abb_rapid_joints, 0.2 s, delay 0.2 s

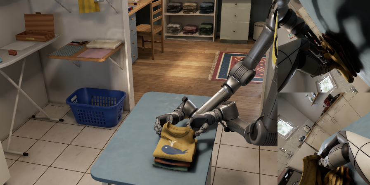R joints 24 10 -57 55 -10 26 124, 574 123 894, -17 98 -10, 98 16 -8, 1, tips 17 39 136, 24 55 135, 10 57 137, -11 53 131. L joints 8 3 -66 72 -66 -103 18, 432 122 893, 18 98 -10, -97 20 15, 0, tips 17 -44 134, 27 -56 136, 7 -57 135, -11 -53 132. Torso joints 910. Base. Camera 220 1364 1703, 31 -85 -42, -94 -32 -5
T_ROB_R: MoveAbsJ [23.7,9.7,-56.6,54.5,-10.2,25.6,123.6], vmax, fine, tool0;
T_ROB_R: g_MoveTo 0.5;
T_ROB_R: Set_thumb [16.5,39.1,135.8];
T_ROB_R: Set_index [24.2,54.8,135.3];
T_ROB_R: Set_middle [10.1,56.9,137.2];
T_ROB_R: Set_ring [-11.1,53.0,131.1];
T_ROB_L: MoveAbsJ [7.8,3.2,-65.8,71.8,-66.3,-103.3,17.8], vmax, fine, tool0;
T_ROB_L: g_MoveTo 0.0;
T_ROB_L: Set_thumb [17.4,-43.5,134.4];
T_ROB_L: Set_index [26.8,-55.8,136.2];
T_ROB_L: Set_middle [7.1,-57.4,135.1];
T_ROB_L: Set_ring [-11.1,-53.2,131.6];
Set_torso [909.7];
Set_base [0.0,0.0,0.0];

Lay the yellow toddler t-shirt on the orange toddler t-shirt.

T_ROB_R: MoveAbsJ [24.2,9.3,-56.7,53.3,-9.9,26.2,123.5], vmax, fine, tool0;
T_ROB_R: g_MoveTo 34.4;
T_ROB_R: Set_thumb [14.8,24.6,133.9];
T_ROB_R: Set_index [24.6,75.6,135.3];
T_ROB_R: Set_middle [5.6,76.2,134.6];
T_ROB_R: Set_ring [-11.1,74.2,130.9];
T_ROB_L: MoveAbsJ [7.5,3.0,-66.0,71.7,-66.5,-103.5,17.9], vmax, fine, tool0;
T_ROB_L: g_MoveTo 34.0;
T_ROB_L: Set_thumb [14.5,-25.1,134.4];
T_ROB_L: Set_index [24.6,-75.8,134.9];
T_ROB_L: Set_middle [6.6,-74.7,134.8];
T_ROB_L: Set_ring [-11.1,-74.4,131.8];
Set_base [0.0,0.2,0.0];
